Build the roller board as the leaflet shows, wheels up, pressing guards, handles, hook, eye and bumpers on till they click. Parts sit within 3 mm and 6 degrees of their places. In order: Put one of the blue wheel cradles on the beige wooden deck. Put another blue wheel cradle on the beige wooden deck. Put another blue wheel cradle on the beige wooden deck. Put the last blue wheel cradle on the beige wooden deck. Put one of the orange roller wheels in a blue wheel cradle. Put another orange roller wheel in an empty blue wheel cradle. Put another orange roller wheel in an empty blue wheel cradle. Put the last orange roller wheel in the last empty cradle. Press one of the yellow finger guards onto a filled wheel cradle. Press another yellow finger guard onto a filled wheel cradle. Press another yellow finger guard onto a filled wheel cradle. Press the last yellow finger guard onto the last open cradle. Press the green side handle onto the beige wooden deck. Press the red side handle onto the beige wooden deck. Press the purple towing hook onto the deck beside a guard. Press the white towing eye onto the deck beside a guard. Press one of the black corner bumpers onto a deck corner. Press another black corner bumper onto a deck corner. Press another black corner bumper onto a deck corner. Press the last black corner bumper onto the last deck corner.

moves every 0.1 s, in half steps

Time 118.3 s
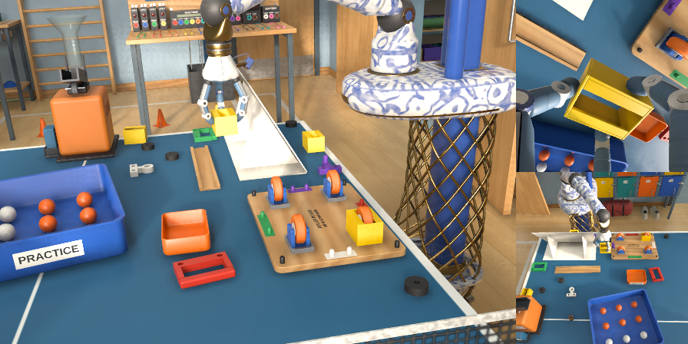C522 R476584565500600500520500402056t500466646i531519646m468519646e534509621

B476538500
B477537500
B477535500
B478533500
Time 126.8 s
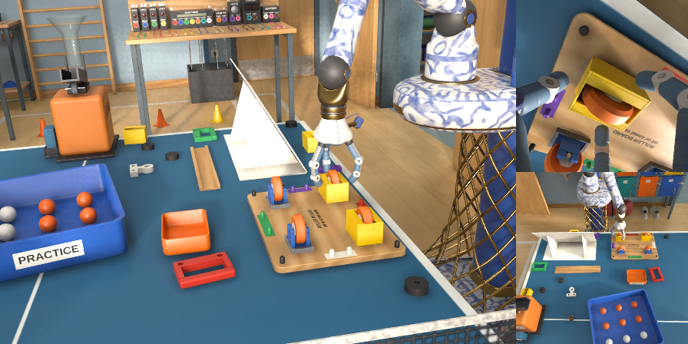C522 R540620549499600500517500401078t500453647i541523647m459524647e572494591

R498452564
R498470596
R497486609
R498496610
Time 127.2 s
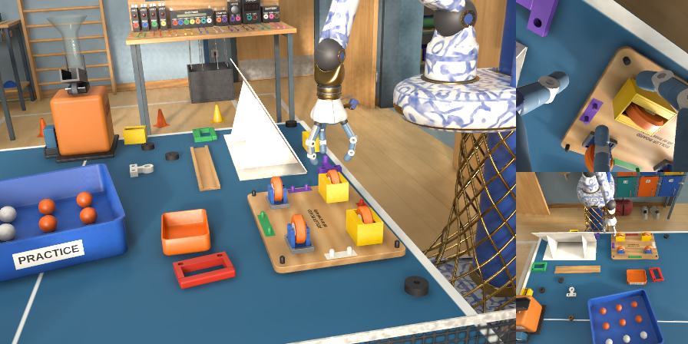C522 R539613570499600499517499401078t500453647i541523647m459524647e573485603

R498500610
R497502613
R496502612502500499500
R496502612
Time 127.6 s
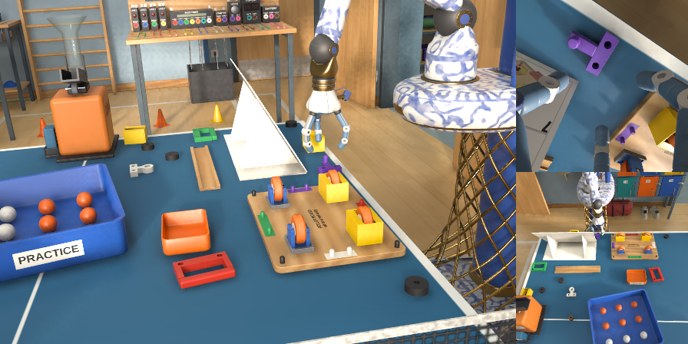C522 R538613594499600499517499401078t500453647i541523647m459524647e573481617

R498502610
R496500612502500499500
R496500612
R498502610
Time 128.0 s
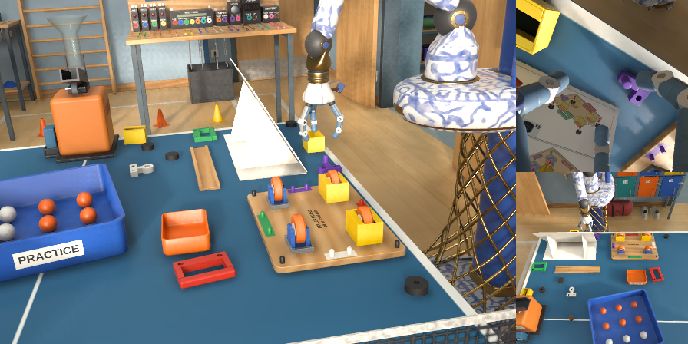C522 R537613618500600500517500401078t500453647i541523647m459524647e573479632

R498502610
R498504610
R496508612
R496514597
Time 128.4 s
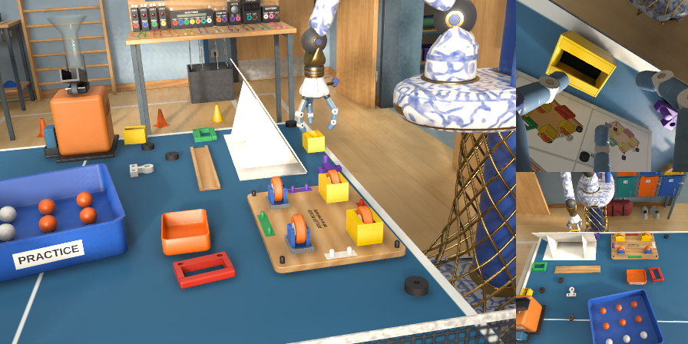C522 R536615642500600500517500401078t500453647i541523647m459524647e574480647

R500520570
R499518542
hold
R499502503
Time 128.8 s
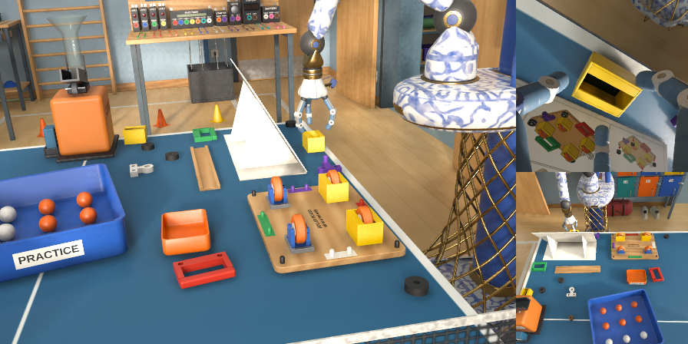C522 R535618649500600500517500401078t500453647i541523647m459524647e574483654

hold
hold
R501510497500502500500
R501522497
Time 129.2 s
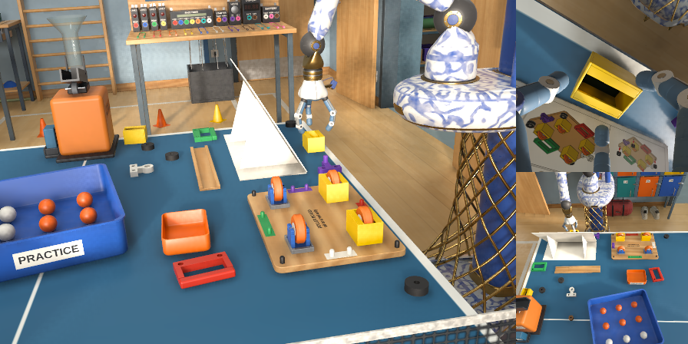C522 R536619649500600500516500401078t500453647i541523647m459524647e573484654

R499526498501502497500
R500526500
R500524500500500500500
R499520498
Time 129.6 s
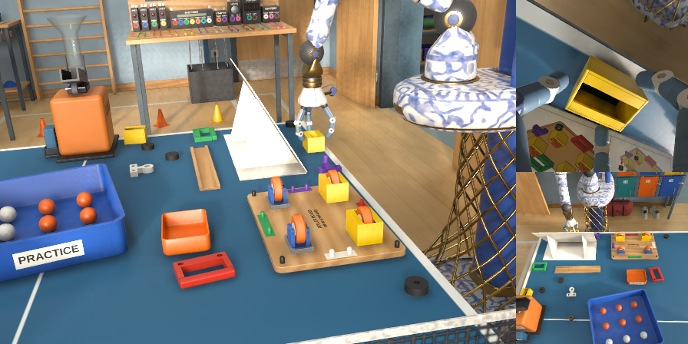C522 R535624649501600500515500401078t500453647i541523647m459524647e570488653

R500516500
R500512500
hold
hold
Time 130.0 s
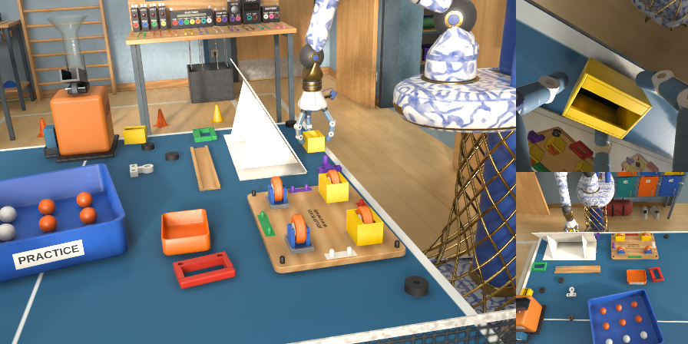C522 R535627649501600500515500401078t500453647i541523647m459524647e568490653

hold
Rt500505500i496498500m504498500
hold
Rt500505500i496498500m504497500
Rt500505500i496498500m504497500
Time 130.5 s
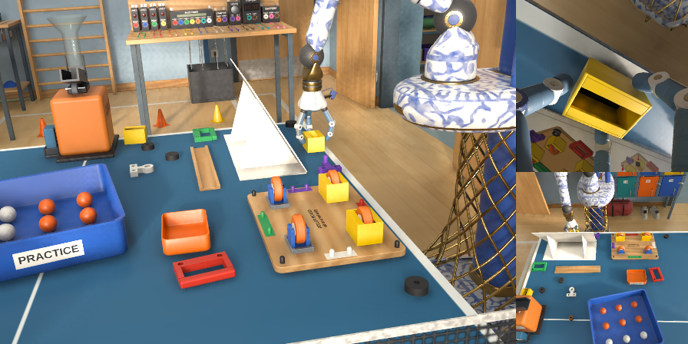C522 R535627649501600500516500401069t500459647i537521647m463521647e568490653

Rt500505500i496498500m504497500
Rt500505500i496498500m505498500
Rt500506500i496498500m505498500
Rt500502500i496497500m501500500
Rt500504499i494497499m506496499
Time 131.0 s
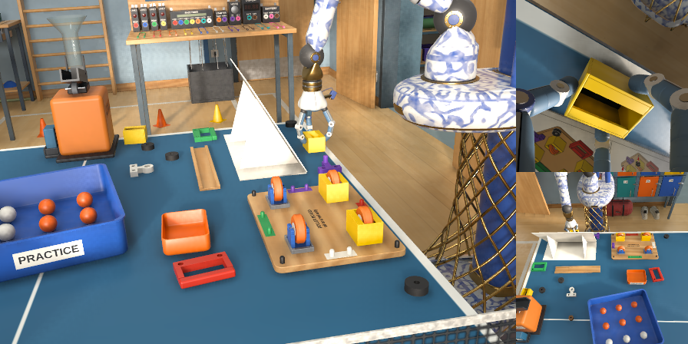C522 R535627649501600500516500401060t500464647i534520647m466520647e568490653

Rt500512496i485491495m516490495
Rt500520493i476486491m525485490
Rt500520493i475486490m526485489
R501486494
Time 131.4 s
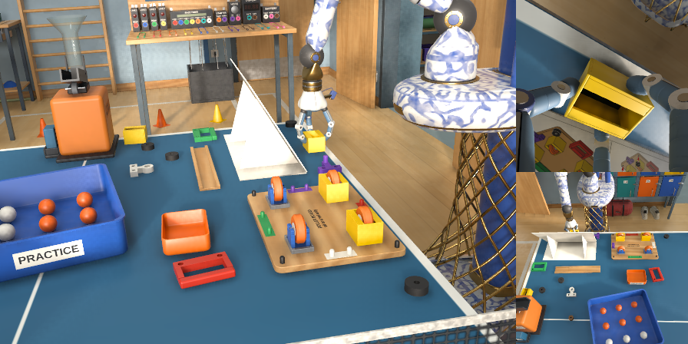C522 R535627649501600500516500401056t500466646i532518646m468518646e568490653

R500464486
R497450461m525486490
R496450427
R493460401
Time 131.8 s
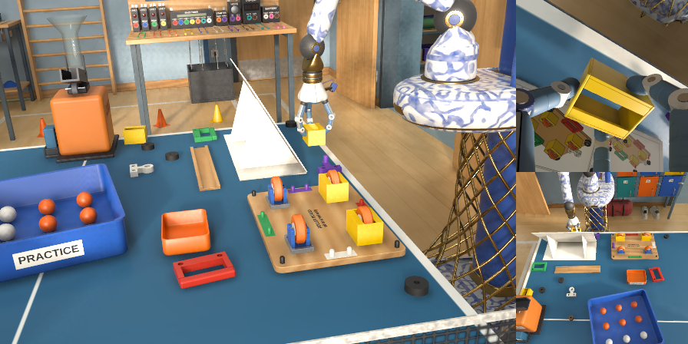C522 R535619643500600500515500401056t500466646i532518646m468518646e572483648

R493468391
R490472390
R490476390
R488476390
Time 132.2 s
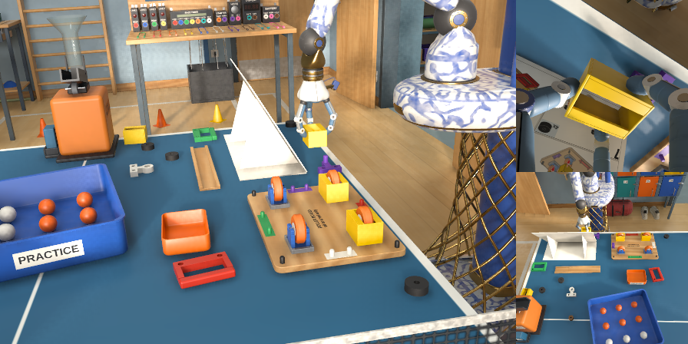C522 R534612617501600501515500401056t500466646i532518646m468518646e572480634

R482476391500498500500
R478476394
R473476393
R467476394498500501500
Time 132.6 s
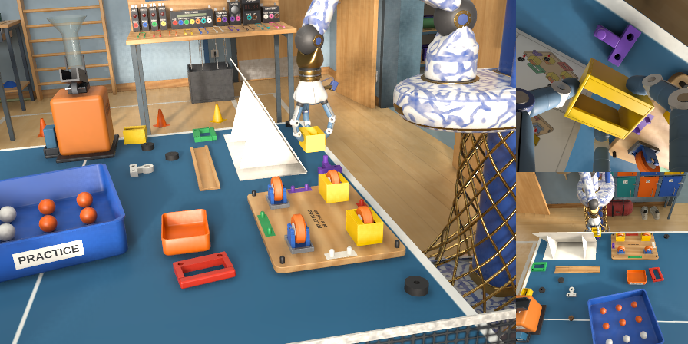C522 R530607596501600501516501401056t500466646i532518646m468518646e572481622

R461476396
R457476401
R452476402
R450476401499498503500
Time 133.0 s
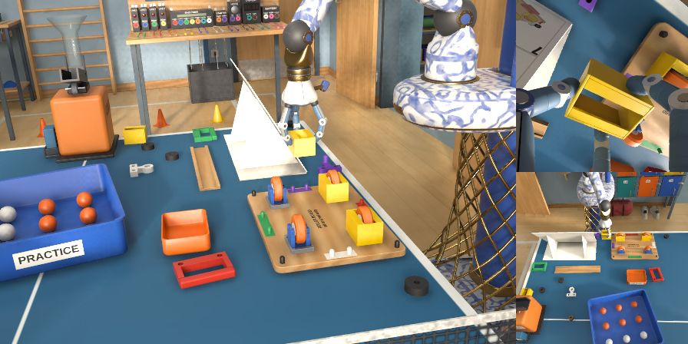C522 R521601571501600501516500401056t500466646i532518646m468518646e569487611

R447478401
R445484402
R443494403i475488490m525487490
R452512419
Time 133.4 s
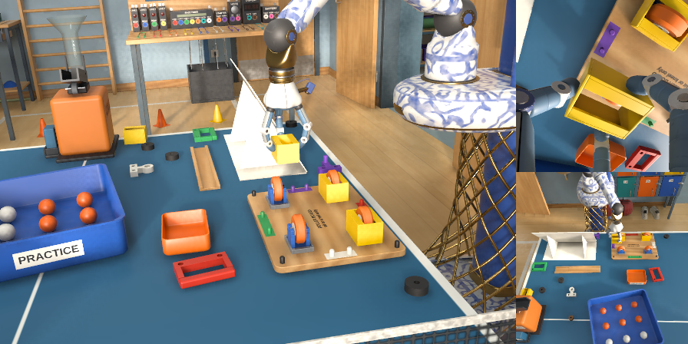C522 R510598550501600501517501401056t500466646i532518646m468518646e564500599

R469530448
R483532475
hold
hold
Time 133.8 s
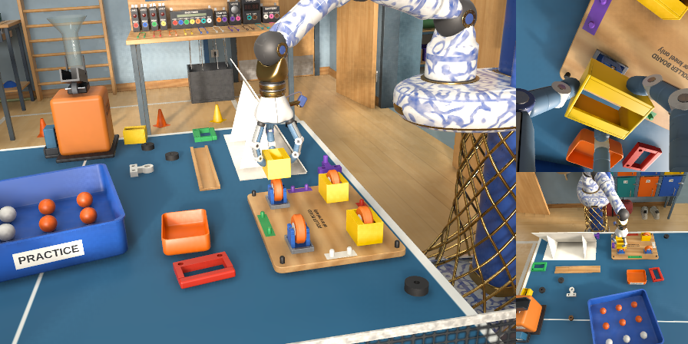C522 R505603543500600501517500401056t500466646i532519646m468518646e562511593

hold
R500500500
R499504498
R501508497499500498500
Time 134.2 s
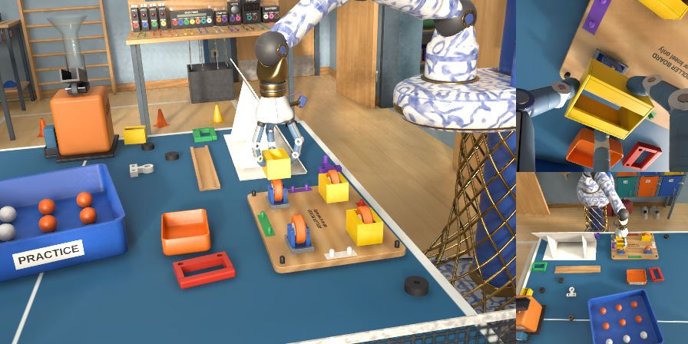C522 R505604542500600500517500401056t500466646i532519646m468518646e562511593

R501520497
R501534497
R500542500
R500544500t500518494m526488489
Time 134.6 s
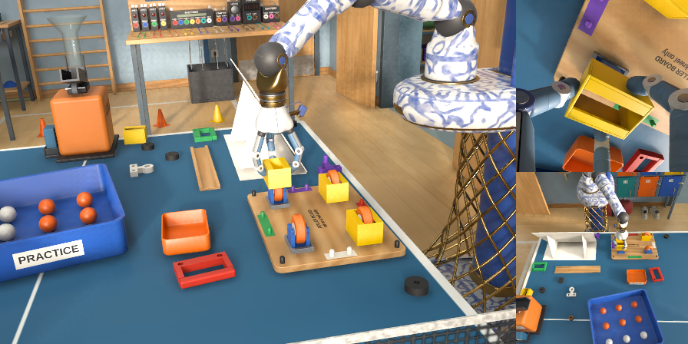C522 R505610542501600500517500401056t500466646i532519646m468518646e561515592

R500542500
R500536500
R501532502
R500530500
